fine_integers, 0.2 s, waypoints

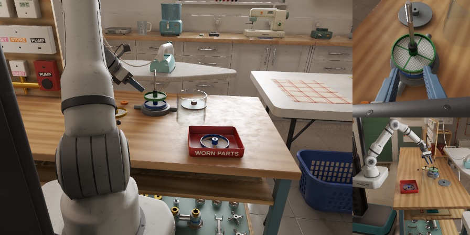R 628 194 115, 49 -52 -70, -73 -68 -1, 38. Base. Camera -239 -246 431, 86 28 -43, 31 -95 2
62847,19397,11481,24256,-10667,10201,3781,0,0,0

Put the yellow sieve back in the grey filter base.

59729,24291,10158,24258,-10675,10164,3781,5,4,4
